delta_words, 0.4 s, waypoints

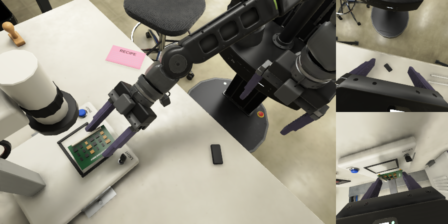R -120 505 171, -65 55 -53, 63 0 -78, 69. L 270 416 224, 0 100 0, 68 0 -74, 110. Camera 602, 8 89 45, 100 -9 0

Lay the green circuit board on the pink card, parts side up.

R right 54 up 24 away 77 cw 7 close 8 L left 12 down 20 near 13 tipnear 7 cw 10 tipleft 9 close 28
